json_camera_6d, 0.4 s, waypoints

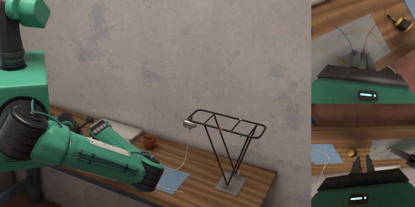R -183 233 1739, 14 59 79, -95 -16 28, 18. L -295 233 1859, 44 72 54, 39 39 -83, 18. Camera 1796, 3 -91 -42
{"right": {"position": [-0.183, 0.233, 1.739], "rotation": [-0.290, 0.791, -0.539, -0.947, -0.155, 0.282], "gripper": 0.018}, "left": {"position": [-0.295, 0.233, 1.859], "rotation": [0.809, -0.576, 0.114, 0.394, 0.390, -0.832], "gripper": 0.018}}

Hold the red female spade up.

{"right": {"position": [-0.183, 0.233, 1.738], "rotation": [-0.291, 0.790, -0.539, -0.947, -0.157, 0.282], "gripper": 0.018}, "left": {"position": [-0.293, 0.235, 1.859], "rotation": [0.809, -0.576, 0.114, 0.394, 0.390, -0.832], "gripper": 0.018}}
